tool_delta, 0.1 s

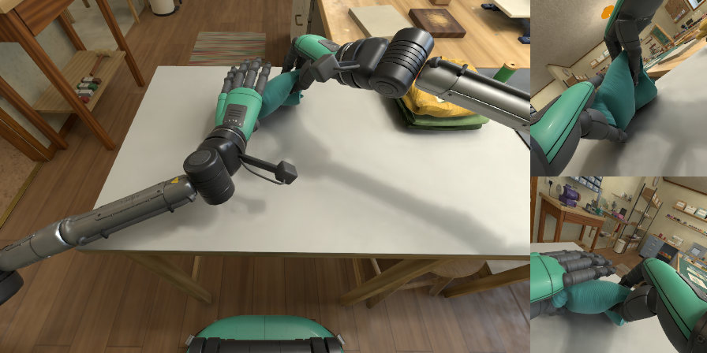R 41 297 424, -42 87 27, -35 -43 83, 4, tips 14 33 125, 21 51 126, 7 53 127, -13 48 122, -28 84 110. L -15 347 391, 15 72 68, -14 69 -71, 96, tips 6 -23 126, 25 -138 103, 4 -147 109, -17 -140 103, -36 -121 88. Base. Head 0 46. Camera 1239, 0 83 56, 100 0 0

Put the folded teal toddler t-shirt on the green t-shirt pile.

R500500500498499499496t507546474i496473486m498484491r500499499 L496493500500502503500t501507500i500500500m500500500r500500500l500500500 B500500500
